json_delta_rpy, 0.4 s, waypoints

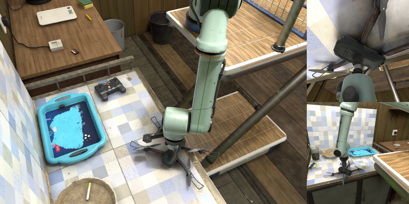R 610 327 728, 0 0 -100, -15 -99 0, 0. Camera 872 731 1533, -28 -61 -74, -91 42 0

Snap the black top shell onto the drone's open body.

{"arm": {"position": {"x": -0.7, "y": 0.0, "z": 4.3}, "rotation": {"roll": -0.2, "pitch": 0.3, "yaw": 0.0}}}
